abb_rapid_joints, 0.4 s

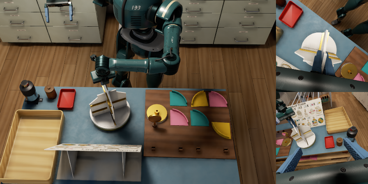R joints 79 106 -52 140 -67 49 3, 358 -260 407, 66 51 -56, 60 -80 -2, 110. L joints 94 33 -87 88 -73 90 -69, 477 100 260, -15 -21 -97, -82 58 0, 5. Torso joints 489. Base. Camera 1139 787 1527, -46 -33 -82, -56 83 -2
T_ROB_R: MoveAbsJ [78.8,105.7,-51.8,140.2,-67.3,48.6,2.6], vmax, fine, tool0;
T_ROB_R: g_MoveTo 110.0;
T_ROB_L: MoveAbsJ [93.8,32.5,-86.9,87.7,-73.0,89.9,-69.4], vmax, fine, tool0;
T_ROB_L: g_MoveTo 4.7;
Set_torso [488.6];
Set_base [0.0,0.0,0.0];

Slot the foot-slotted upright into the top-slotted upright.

T_ROB_R: MoveAbsJ [79.1,105.4,-51.2,139.9,-67.0,49.3,2.8], vmax, fine, tool0;
T_ROB_L: MoveAbsJ [90.0,32.6,-91.1,88.8,-76.1,83.5,-70.2], vmax, fine, tool0;
T_ROB_L: g_MoveTo 0.0;
Set_torso [485.0];
